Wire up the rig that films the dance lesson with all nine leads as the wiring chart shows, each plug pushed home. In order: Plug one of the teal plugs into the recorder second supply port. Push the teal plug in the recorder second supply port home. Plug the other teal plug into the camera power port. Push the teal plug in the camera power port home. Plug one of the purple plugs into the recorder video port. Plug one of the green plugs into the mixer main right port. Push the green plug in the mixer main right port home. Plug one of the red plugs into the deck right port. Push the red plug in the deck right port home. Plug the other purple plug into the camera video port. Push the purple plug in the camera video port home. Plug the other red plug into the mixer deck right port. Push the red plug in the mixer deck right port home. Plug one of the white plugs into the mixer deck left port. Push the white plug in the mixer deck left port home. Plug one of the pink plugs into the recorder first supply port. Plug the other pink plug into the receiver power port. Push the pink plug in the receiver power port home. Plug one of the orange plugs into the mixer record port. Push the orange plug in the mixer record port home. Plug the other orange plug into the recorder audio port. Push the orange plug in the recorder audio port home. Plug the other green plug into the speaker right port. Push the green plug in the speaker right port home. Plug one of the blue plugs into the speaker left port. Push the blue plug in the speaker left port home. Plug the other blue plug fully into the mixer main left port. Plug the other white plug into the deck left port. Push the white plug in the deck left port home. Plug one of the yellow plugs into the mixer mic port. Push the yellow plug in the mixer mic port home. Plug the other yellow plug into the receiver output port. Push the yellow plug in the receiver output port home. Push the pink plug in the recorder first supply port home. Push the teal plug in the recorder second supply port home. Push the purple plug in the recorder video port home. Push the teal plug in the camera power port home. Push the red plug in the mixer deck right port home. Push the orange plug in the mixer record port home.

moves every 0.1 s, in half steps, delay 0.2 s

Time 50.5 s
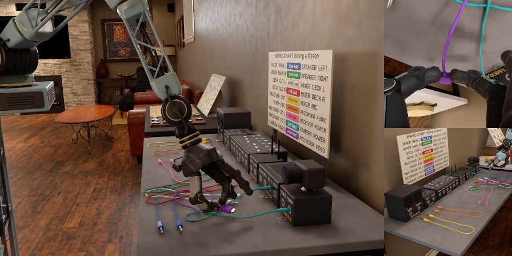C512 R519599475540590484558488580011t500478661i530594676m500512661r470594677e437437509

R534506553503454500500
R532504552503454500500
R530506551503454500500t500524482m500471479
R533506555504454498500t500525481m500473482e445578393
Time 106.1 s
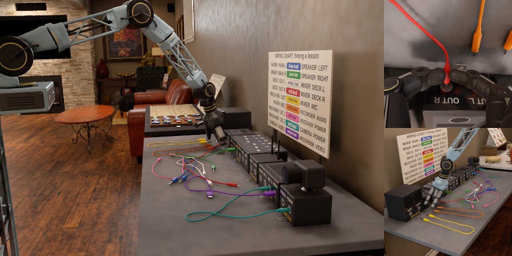C512 R532608675528595511480495598004t500484658i530625657m500511662r470608670e445458626

R492498497
R481498496
R465498495
R453494497
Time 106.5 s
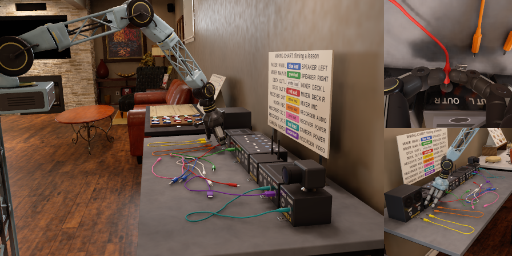C512 R530608675528595511480495598004t500484658i530625657m500511662r470608670e444457626

R443484504501502498500
R436472511
R430462519501500498500
R427462524502500497500
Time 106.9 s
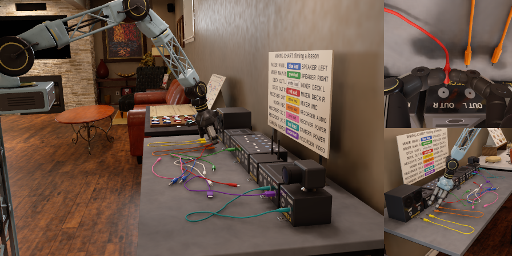C512 R519605676530595511481494598004t500484658i530624657m500511662r470608670e438448630

R423474526502500497500
R418488530502500497500
R418496530502500497500
R417498532503500495500
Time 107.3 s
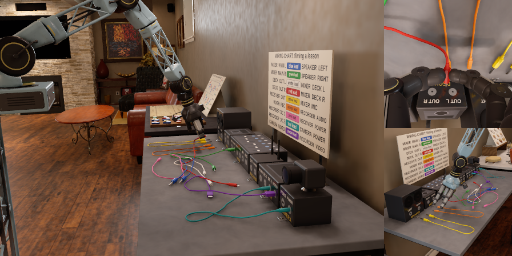C512 R503599681532594514481492598004t500484658i530624657m500511662r470608670e426438637

R418500530503502495500
R417500532502502497500
R418502530502500497500
R419504529502500497500
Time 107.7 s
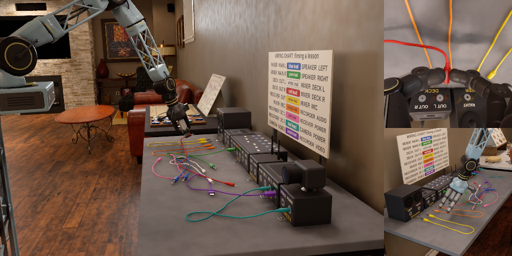C512 R485599688535592516481490598004t500484658i530624657m500511662r470608670e412434648

R428514525502500497500
R437524524502500497500
R446534518502500497500
R453538518
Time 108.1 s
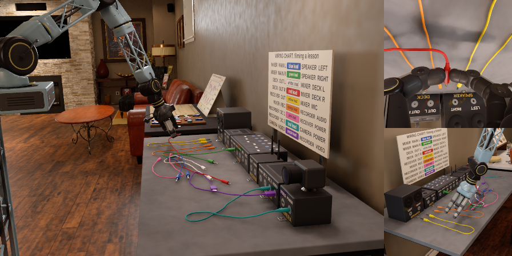C512 R470602693537591518481489597004t500484658i530624657m500511662r470608670e399435658

R462538515501500498500
R470538511501500498500
R482532505
R492526501
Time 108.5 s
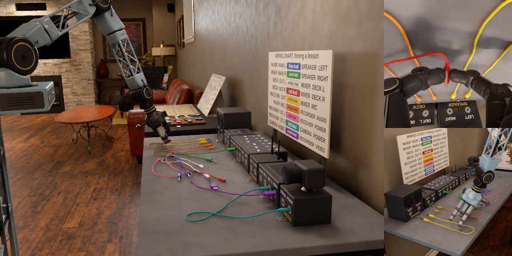C512 R462610696539590519481488597004t500484658i530624657m500511662r470608670e393441666

R500520500
R500516500
hold
R500502500
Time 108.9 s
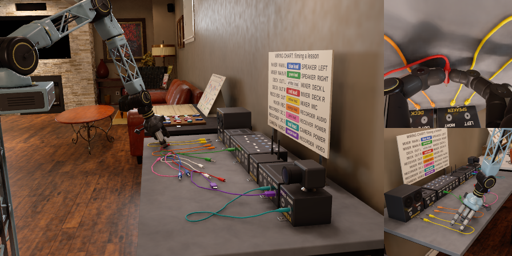C512 R461615696539590519481488597004t500484658i530624657m500511662r470608670e393445668

hold
hold
Rt500505497i500501499m500492496r500504498
Rt500501500i500501500m500499500r500501500
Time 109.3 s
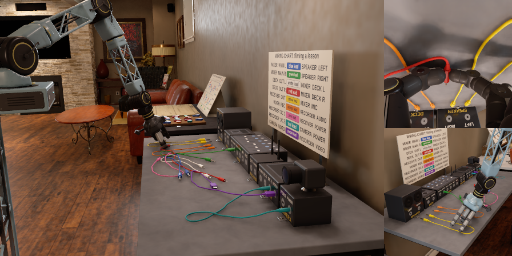C512 R461615696539590519480488597004t500484658i530624657m500511662r470608670e393445668

Rt500499500m500501500
hold
Rt500498500m500502500
Ri500499501
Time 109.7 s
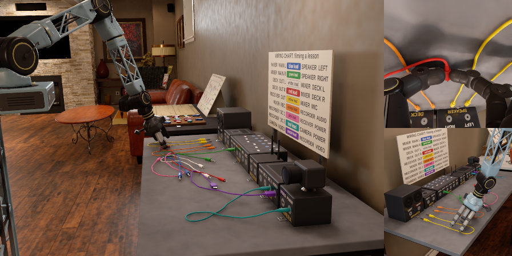C512 R461615696539590519481488597005t500483658i530624657m500512662r470608670e393446668

Rt500494499m500505499
Rt500492500i500500501m500509499r500509494
Rm500508499r500511492
Rt500496500m500505499r500509494
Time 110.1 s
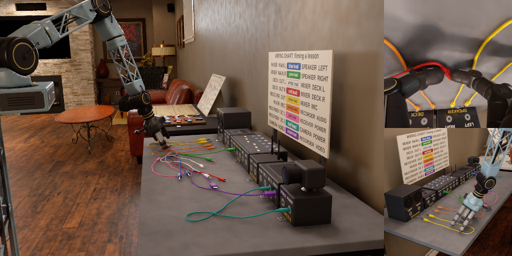C512 R461615696539590519481488597014t500479658i530624657m500517661r470609670e393446668

Rt500499500r500505496
Rt500501500i500501499r500506494
Rr500508493
hold
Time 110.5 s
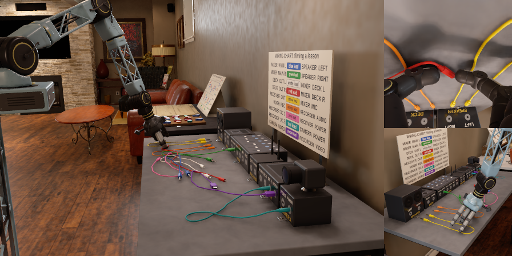C512 R461615696539590519481488597023t500475658i530623658m500521660r470618663e393446668

hold
Ri500502498
R500492500
R500478500
R500468500
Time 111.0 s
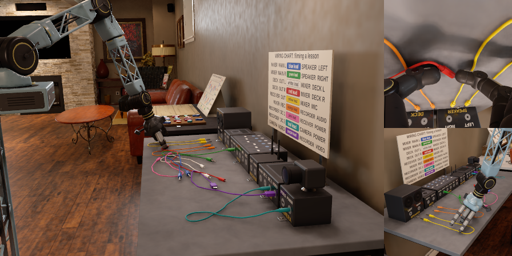C512 R461615696539590519481488597022t500476658i530623659m500521660r470624657e393445668

R500466497
R500466497
R500464500
R500472500
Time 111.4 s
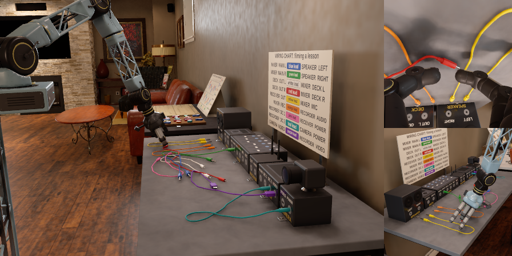C512 R461608696539590519481488597022t500476658i530623659m500521660r470624657e391439665

R500486500
hold
hold
hold
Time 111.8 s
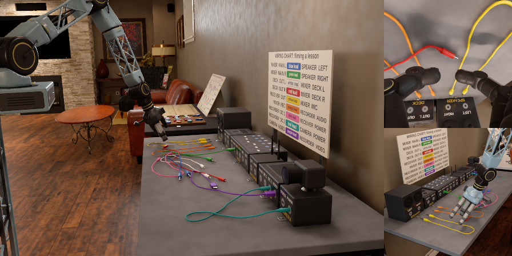C512 R461604696539590519481488597022t500476658i530623659m500521660r470624657e390436664

hold
R500476497500492500500
R497454493500480500500
R499460492500464500500
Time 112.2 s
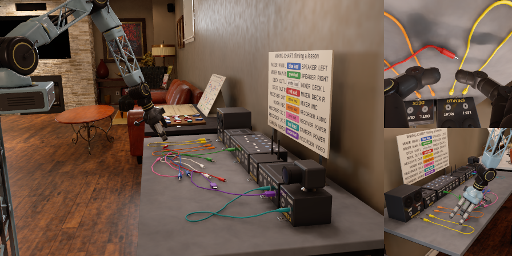C512 R461604696539590519480488597022t500476658i530623659m500521660r470624657e391435663

R497484493500452500500
R499500494500446500500
R498500496502446501500
R498498496500448503500
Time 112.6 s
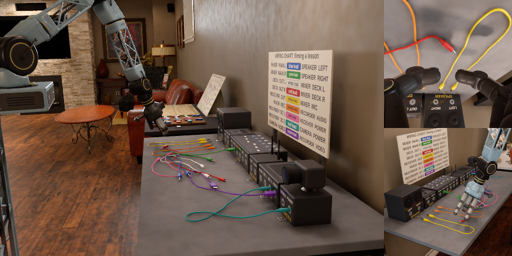C512 R460597695533590529454489588022t500476658i530623659m500521660r470624657e403428651

R500500497500448503500e589500418
R500506497500452503500e582508425
R496512495502456504500e579518429
R500518493503460502500e575524435
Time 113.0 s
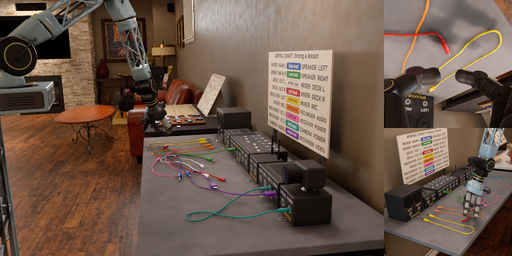C512 R459597695520590538425489565022t500476658i530623659m500521660r470624657e419427636

R500530493502470501500e556532461
R498536496502482501500e536534486
R497526498e520524497
Re507508497
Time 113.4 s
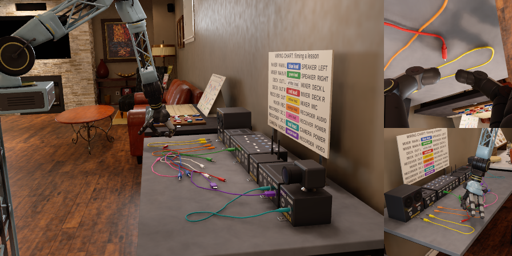C512 R459602694509590542411489544022t500476658i530623659m500521660r470624657e430433629

hold
R498500499
R500506500
R502524504
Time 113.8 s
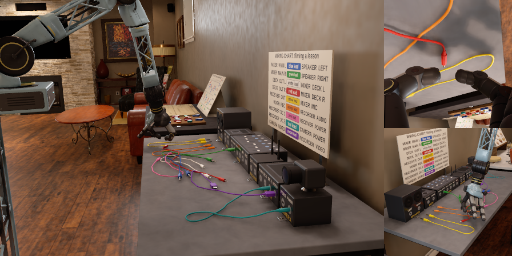C512 R459604694508590543410488542022t500476658i530623659m500521660r470624657e430434629

R504542508
R503546510500502500500
R504538505
R502528501
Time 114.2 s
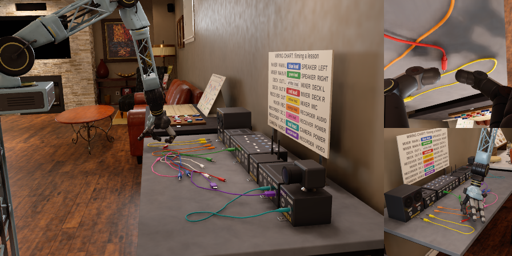C512 R459610695508590543410488543022t500476658i530623659m500521660r470624657e431440633

R500522500
R502512501
hold
hold
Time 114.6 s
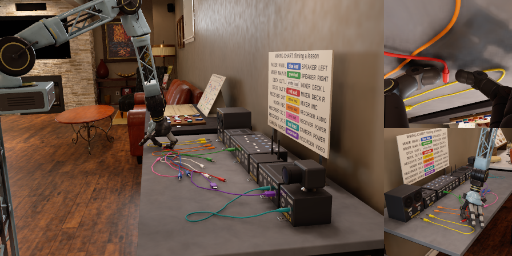C512 R460615695509590543411488543021t500477657i530623659m500521660r470624657e431444637

Rt500498502i500502498m500499500
Rt500502502m500496500
R497502500t500503502m500495500
Rt500503501m500495499
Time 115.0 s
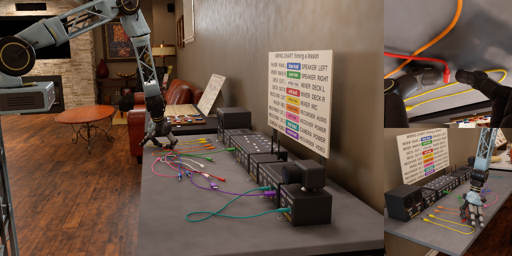C512 R460615695509590543411488543020t500477656i530622659m500521660r470624657e430444637

Rt500503501m500495500
Rt500503501m500495500
Rt500503501m500495500
Rt500503501m500495500
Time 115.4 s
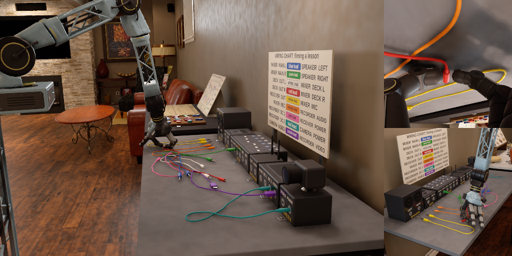C512 R460615695509590543411488543011t500481657i530622660m500515660r470624657e430444637

Rt500504500m500495500
Rt500499500m500499499
Rt500501499i500501499m500495497r500498502
Rt500503498m500493496r500496503
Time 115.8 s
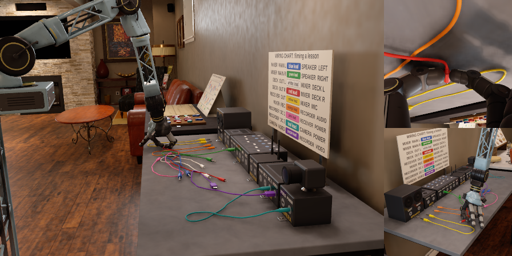C512 R460615695509590543411488543005t500484658i530622660m500512661r470624657e430444637

Rt500503499i500499500m500494497r500495504
Rr500496504
Rr500497502
Ri500503497r500498502
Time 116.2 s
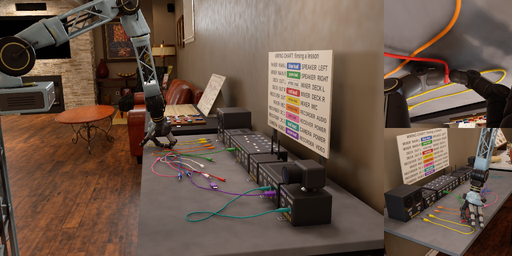C512 R459615695509590543411488543005t500483657i530619662m500511660r470620661e430444637

hold
hold
hold
R500498500
R500494500
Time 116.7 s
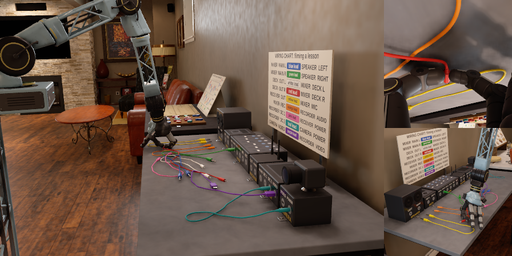C512 R459615695509590543411488543005t500483657i530615665m500511660r470618663e430444637

R500486500r500500499
R498480499t500504498i500504496m500494497r500499500
R500476500i500503498m500493497r500497502
R500476500t500505498i500502498m500492496r500494504
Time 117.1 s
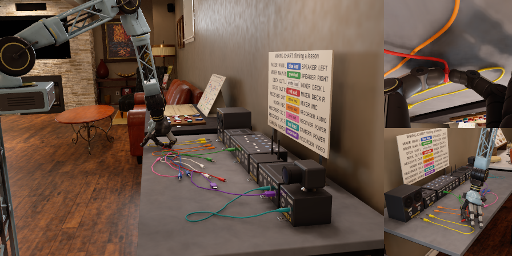C512 R459613695509590543411488543004t500483658i530615665m500511660r470617663e430442635

R501482498t500506497i500501499m500491495
Rr500493505
Rt500507496i500501499m500490494r500494504
Ri500501499m500489494r500494504
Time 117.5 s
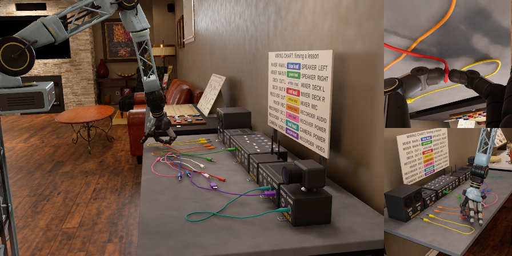C512 R460609695509590543411488543004t500483658i530612668m500510660r470611667e431439633

R500498500t500508496i500501499r500494504
R501494498m500488493r500494503
R515480493500502500500t500509495i500502499m500487492r500494503
R532462489500506500500
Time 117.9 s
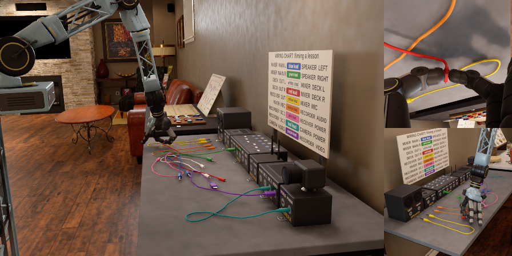C512 R460609695509590543411488543004t500483658i530608670m500511660r470604672e431438632

R553444481500514500500t500510494i500502499m500485491r500496502
R566438476498520499500r500496502
R576450475498530499500i500498501r500496502
R579470475498540499500r500497502
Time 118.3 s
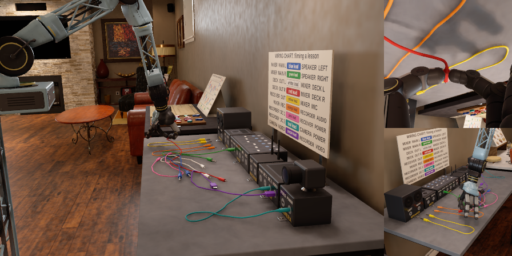C512 R470599692513590541415489551004t500483658i530610669m500511660r470599674e435432620

R575486477500544497500t500511494m500484490r500497501
R572494477498546496500t500512493m500482489
R570498476495546497500t500513493i500505497m500481488r500500499
R573498476495546497500t500513492i500506496m500480487r500503499
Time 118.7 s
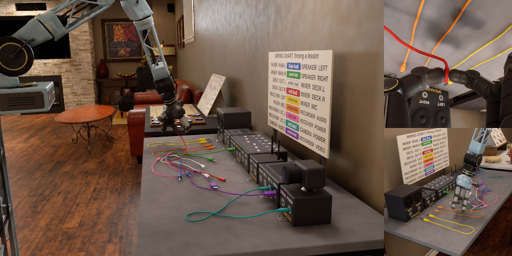C512 R486595686525590535434490575004t500483658i530603673m500511660r470595676e430430624

R570502476497546498500i500507496m500479487r500505498
R571504479498546496500t500514491i500505496m500478486r500505498
R573514476495542497500i500505497r500504498
R572526477495536497500i500501499m500477485
